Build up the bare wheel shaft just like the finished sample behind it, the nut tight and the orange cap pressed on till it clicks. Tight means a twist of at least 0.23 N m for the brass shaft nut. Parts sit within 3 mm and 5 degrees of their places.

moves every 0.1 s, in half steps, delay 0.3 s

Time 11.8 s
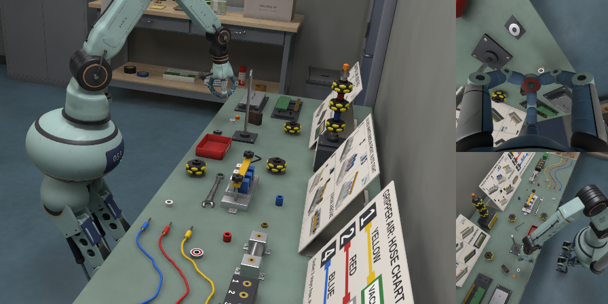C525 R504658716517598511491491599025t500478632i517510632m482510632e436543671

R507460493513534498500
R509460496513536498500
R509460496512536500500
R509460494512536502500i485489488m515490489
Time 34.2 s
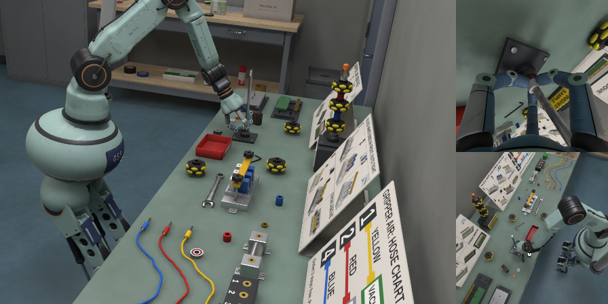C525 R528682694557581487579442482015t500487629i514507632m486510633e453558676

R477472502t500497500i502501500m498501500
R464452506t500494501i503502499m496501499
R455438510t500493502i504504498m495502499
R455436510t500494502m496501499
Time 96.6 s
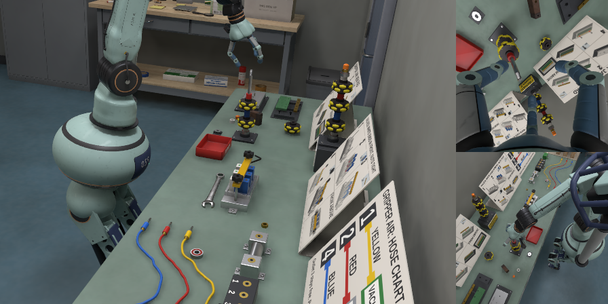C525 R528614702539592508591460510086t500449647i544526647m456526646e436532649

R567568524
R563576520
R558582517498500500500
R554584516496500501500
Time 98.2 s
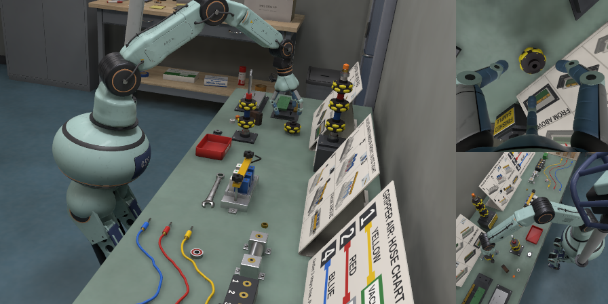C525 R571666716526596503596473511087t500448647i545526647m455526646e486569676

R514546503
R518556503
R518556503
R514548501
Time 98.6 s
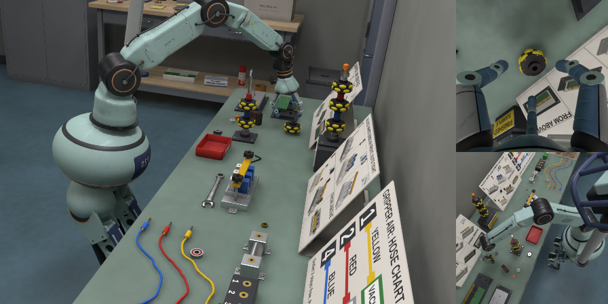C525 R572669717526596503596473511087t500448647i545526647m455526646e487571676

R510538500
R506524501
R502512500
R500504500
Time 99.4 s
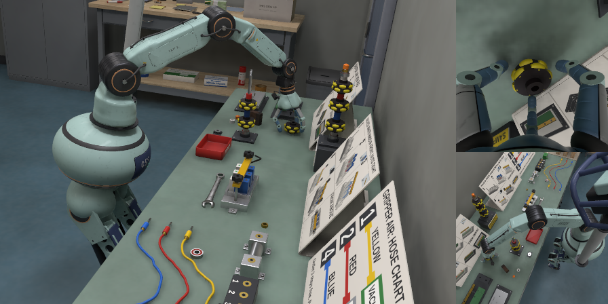C525 R576684717527596503596473511087t500448647i545526647m455526646e493581679

R500502500t500505500i496498500m504497500
Rt500505500i496497500m504498500
Rt500505500i496497500m504498500
Rt500505500i496497500m504498500
Rt500505500i495498500m504498500
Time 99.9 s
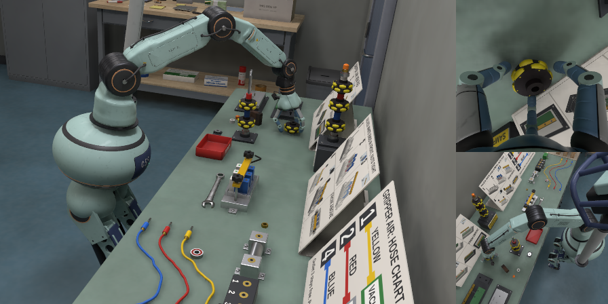C525 R576685717527596503596473511078t500454647i541524647m459523646e493582679

Rt500505500i495498500m504498500
Rt500500499i499500500m504498500
R500498500t500503499i496497499
R500490500t500510498i488492497m511494498
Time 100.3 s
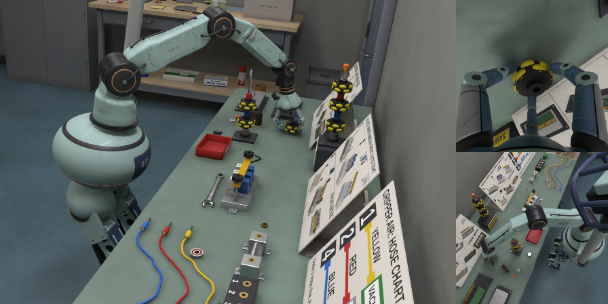C525 R576685717527596503596473511067t500459647i536521647m464521646e493582679

R500480500t500517496i480488493m518489494
R500470500t500518495i478487492m521488493
R500462502
R500464502i479488493
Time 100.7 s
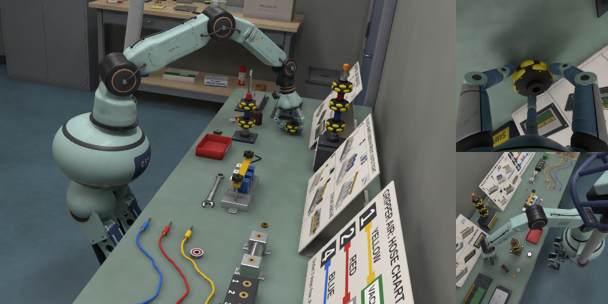C525 R576683717527596503596473511064t500461646i535520647m465520647e493581679

R500472500
R500484498
hold
hold
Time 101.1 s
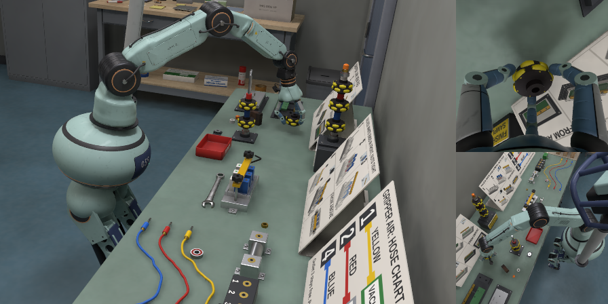C525 R576676717527596503596473511063t500461646i534520646m466519646e491578678

hold
R496482499500498500500t500526491i469481487m531483487
R491462496500496498500t500532487i462477480m538479480
R481438490503492496500t500533487i461477480
R472422487505490495500i461477479m538478479
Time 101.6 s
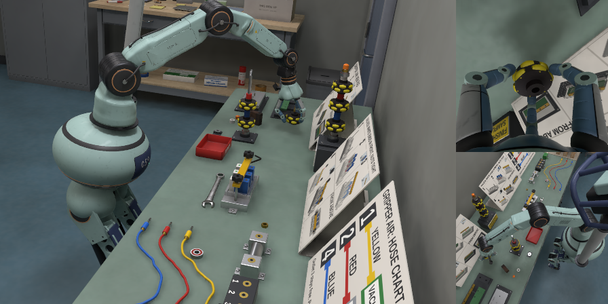C525 R576674717527596503596473511063t500461646i534520646m466519646e491577678

R466414484505490495500
R462410483505490495500
R461408481505488495500
R459408480503488496500
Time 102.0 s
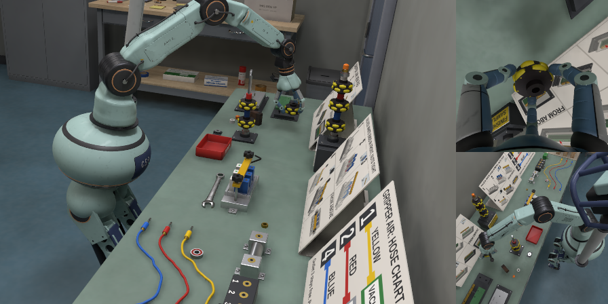C525 R572662716529595506594470516061t500462646i534520646m466519646e485566674

R457412480500490498500
R455412480498490500500
R453414477496490501500
R452414475495490503500
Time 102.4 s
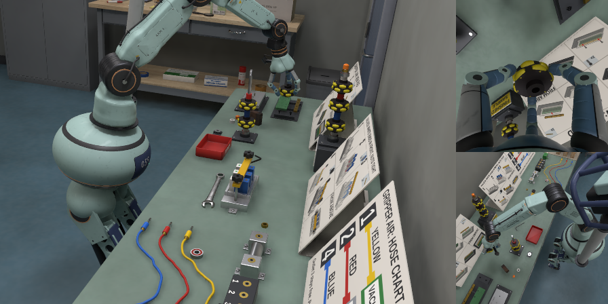C525 R564642711533594512591465523061t500462646i534520646m466519646e472551666

R448420474495490507500
R444422473494490509500
R438428470492490511500
R433436465492490511500
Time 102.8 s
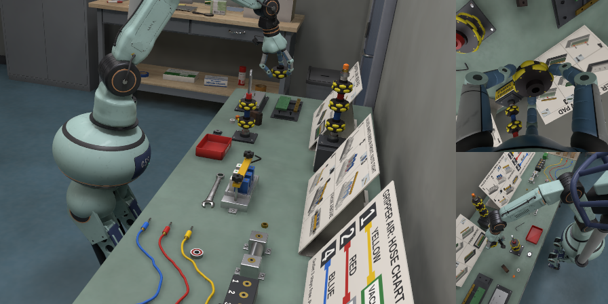C525 R553623706532594513589466530061t500462646i534520646m466519646e459541659

R430454463494490509500
R432476463497492508500
R444496471497494508500
R463508481497496506500
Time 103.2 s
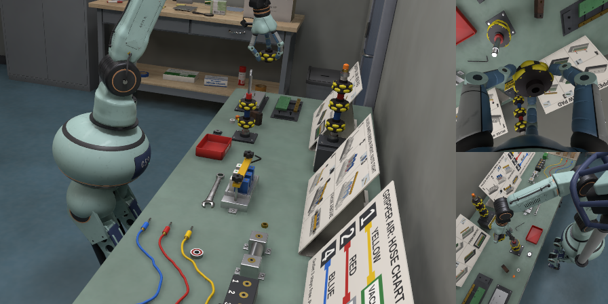C525 R539608700525596510588473539061t500462646i534520646m466519646e447535653

R483510491
hold
hold
hold
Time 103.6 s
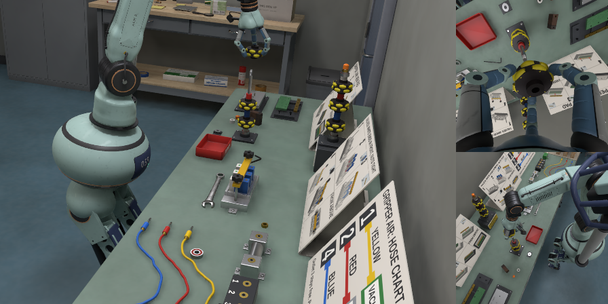C525 R527605693521597510587477544061t500462646i534520646m466519646e438532648

R500514502
R500528502500500502500
R502534500
R502532500500500502500
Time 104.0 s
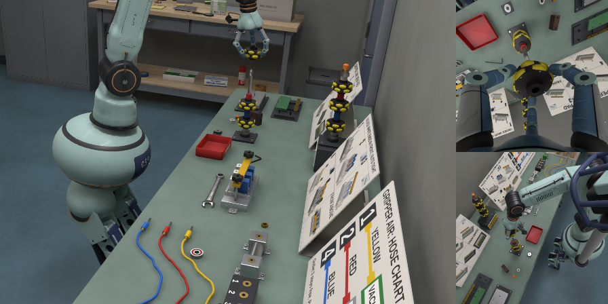C525 R527606693520597509587478544061t500462646i534520646m466519646e437532648

R500526500
R498520500
R498520500
R498524500
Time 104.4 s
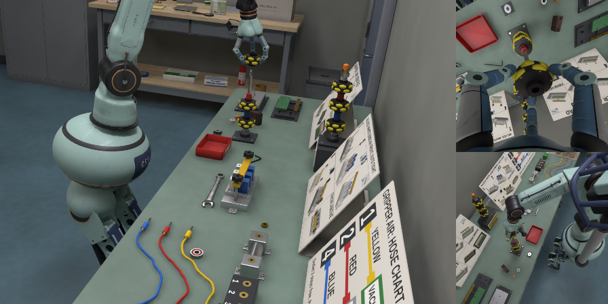C525 R527613693519598509587479544061t500462646i534520646m466519646e440532649

R498526502
R498524502
R500518500
R502512498
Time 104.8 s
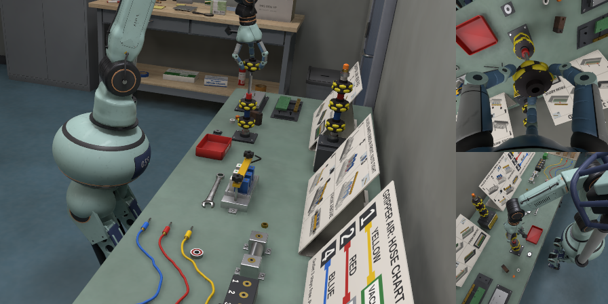C525 R527618693519598509587479544061t500462646i534520646m466519646e441533649

R505508497
R507508497
R506510499
R502504500
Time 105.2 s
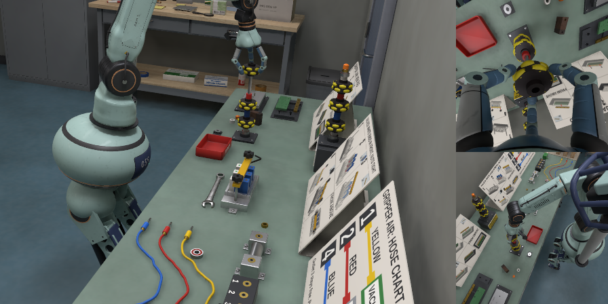C525 R526622693519598509587479544061t500462646i534520646m467519646e441533650

hold
hold
R502500500
hold
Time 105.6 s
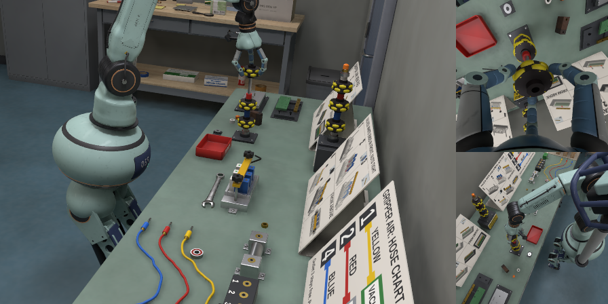C525 R527623693519598509587479544061t500462646i535519646m467519646e442533650

R502504500
R502522500
R500542500
R500558500
R500562500
R500550500
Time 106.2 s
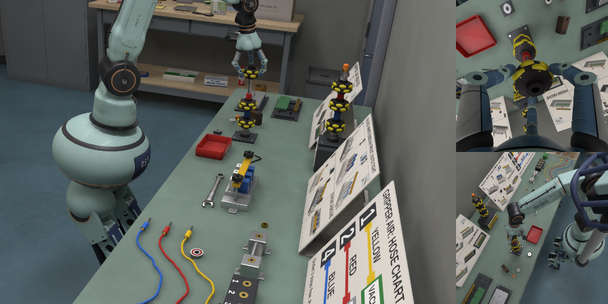C525 R527625693519598509587479544061t500462646i535519646m467519646e443533650

R498532500
R498516500
hold
hold
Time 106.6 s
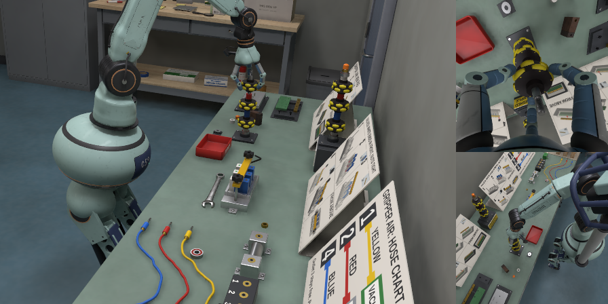C525 R527638693519598509587479544061t500462646i534520646m467519646e447535652

Rt500525492i469483487m530483487
R500498500t500509498i489494498m511494498
R496484497t500499500i501500500m499500500
R494466497t500497500i502501500m498501500
R489444494t500495500i503502500m496502500
R485428493t500488500i510505500m490505500
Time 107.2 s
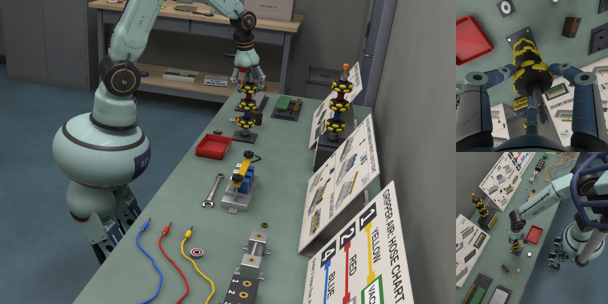C525 R527639693519598509587479544062t500462646i535520646m466520646e448535652

R483422493i509505500m490506500
R485426493i506503500m494504500
R491442496i501501500m498501500
R492460497
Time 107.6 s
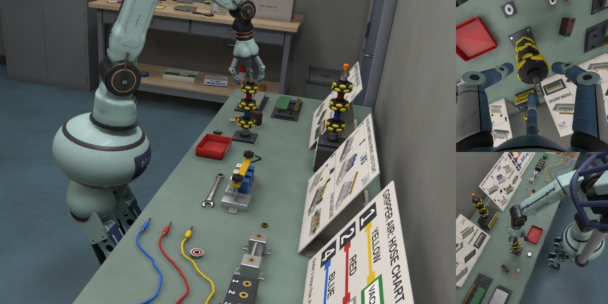C525 R525628692519598509587479544075t500455646i540523647m461523646e441533649

R496480499
hold
hold
hold
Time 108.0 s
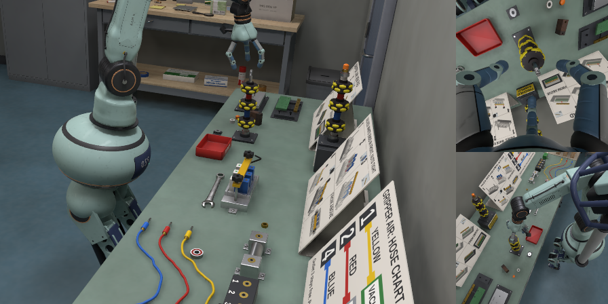C525 R522615691519598509587479544088t500449646i546526647m455526646e435531647

hold
Rt500495502i503502501m497502501
Rt500485503i512507502m488507502
Rt500480502i520511501m480512501
Rt500478499i521512499m479512499
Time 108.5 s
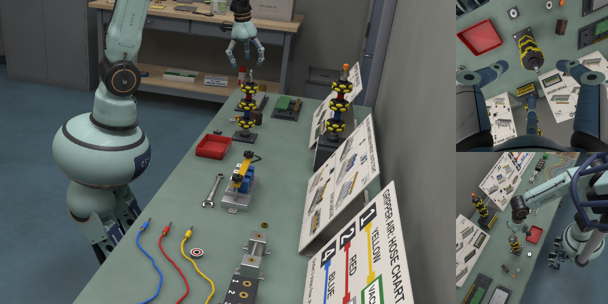C525 R522614691519598509587479544088t500449646i546526647m455526646e435531647

Rt500486498
Rt500491498
hold
hold
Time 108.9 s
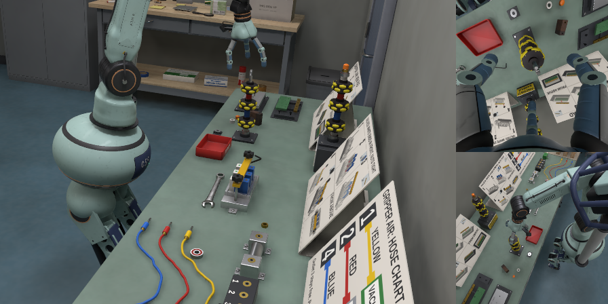C525 R522614691519598509587479544132t500427649i565537648m435537648e435531647

R505500517500498500500t500506500i495497500m505497500
R510502536498494498500t500513500i489494500m510494500
R510514557499492494500t500512500m510494500
R507530572499490492500t500509499i492495499m509495499
